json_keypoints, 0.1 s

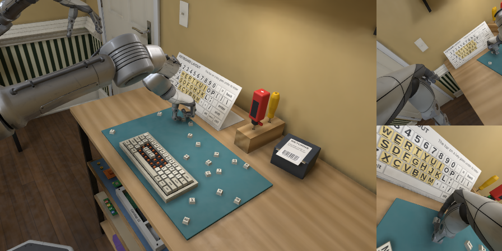R 785 -70 17, 5 -2 -100, 94 -34 5, 7, tips 17 34 122, 18 67 124, 7 47 80, -11 44 71. L 567 323 294, 0 0 -100, -100 0 0, 104, tips 9 10 133, 25 -112 135, 7 -113 135, -11 -113 131. Base. Camera 194 -836 675, 51 63 -58, 80 -60 5
{"right": {"points": [779.0, -68.2, 137.0, 772.2, -65.8, 16.4, 797.9, -75.0, 17.9], "thumb": [16.8, 33.5, 122.5], "index": [18.5, 67.1, 124.2], "middle": [7.1, 47.1, 79.8], "ring": [-10.8, 43.7, 71.2]}, "left": {"points": [567.0, 322.9, 413.7, 504.9, 322.7, 293.9, 628.6, 322.8, 293.6], "thumb": [8.8, 9.9, 133.1], "index": [24.9, -112.5, 134.8], "middle": [6.5, -112.6, 135.3], "ring": [-11.4, -113.2, 131.3]}, "base": [0.0, 0.0, 0.000]}

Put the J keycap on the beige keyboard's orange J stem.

{"right": {"points": [778.5, -68.9, 129.9, 775.1, -67.4, 9.6, 794.6, -74.7, 10.7], "thumb": [17.8, 38.4, 122.5], "index": [18.9, 61.3, 124.1], "middle": [7.1, 47.2, 79.9], "ring": [-10.7, 43.7, 70.6]}, "left": {"points": [567.1, 322.8, 413.8, 505.0, 322.6, 294.0, 628.7, 322.7, 293.6]}, "base": [0.0, -0.1, 0.000]}
